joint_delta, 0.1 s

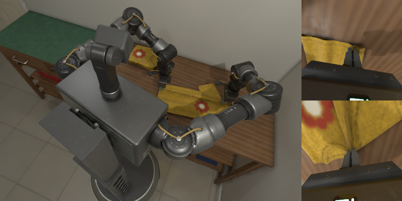R joints 100 32 -123 77 -65 14 -156, 600 -340 32, 0 0 -100, 93 37 0, 4. L joints 99 1 -112 101 -67 4 121, 456 20 33, 0 0 -100, 93 38 0, 4. Torso joints 698. Base. Camera -163 -285 942, 46 28 -84, 58 -81 4

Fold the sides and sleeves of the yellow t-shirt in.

R523522505541484496512497 L516497519527487509529498
